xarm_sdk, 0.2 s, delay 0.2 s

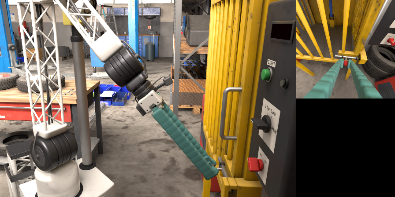R 645 290 867, 46 44 -77, 70 -72 1, 23. Camera 1057 -296 1304, -74 61 -29, 64 77 0
arm.set_servo_cartesian([645.4, 289.9, 867.0, 179.5, -39.8, 44.4])
arm.set_gripper_position(101)

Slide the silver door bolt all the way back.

arm.set_servo_cartesian([640.5, 294.2, 867.8, 180.1, -39.8, 45.0])
arm.set_gripper_position(201)
